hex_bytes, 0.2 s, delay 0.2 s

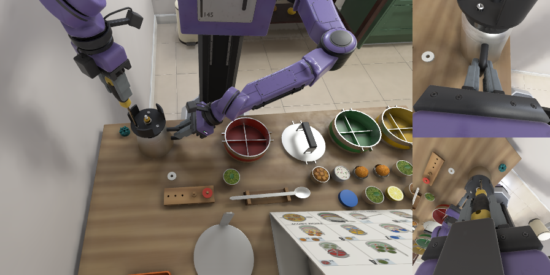R -198 386 348, 0 100 0, -82 0 57, 33. L -82 613 373, -77 64 -4, -6 0 100, 14. Base. Camera 674, 1 87 50, 100 -1 0

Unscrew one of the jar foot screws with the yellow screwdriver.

8067F980180480525FFFF800800800800800800FFF800800800
